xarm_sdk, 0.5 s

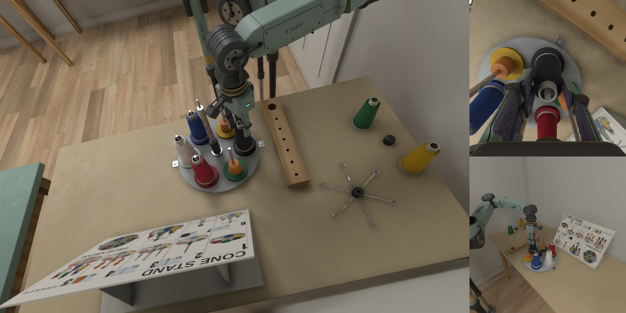R 578 -84 124, 0 0 -100, 87 50 0, 40. Base. Camera 973 -106 646, -50 -2 -87, 18 97 -13
arm.set_servo_cartesian([578.4, -84.3, 124.4, -180.0, -0.1, 120.0])
arm.set_gripper_position(283)
base.move(0.0, 0.0, 0.0)

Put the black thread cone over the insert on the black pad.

arm.set_servo_cartesian([578.1, -84.3, 119.0, -180.0, -0.1, 120.0])
arm.set_gripper_position(398)
base.move(-0.1, 0.0, 0.0)
